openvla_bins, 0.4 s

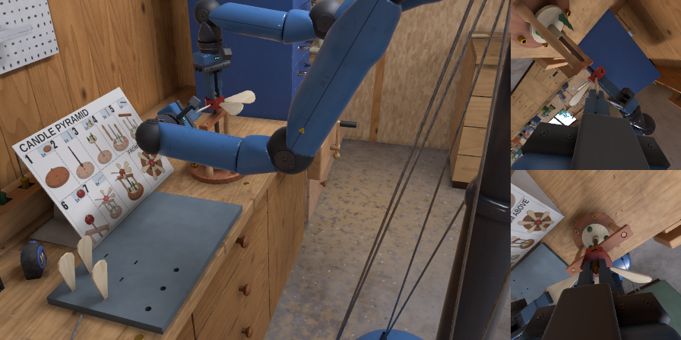R -119 -222 1322, 3 88 48, 72 -35 60, 14. L -161 -150 1213, 30 -34 89, -53 -84 -14, 3. Base. Camera 692, -3 -88 -48

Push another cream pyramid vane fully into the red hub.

128 128 128 128 128 128 1 129 127 131 129 128 131 0 128 128 128
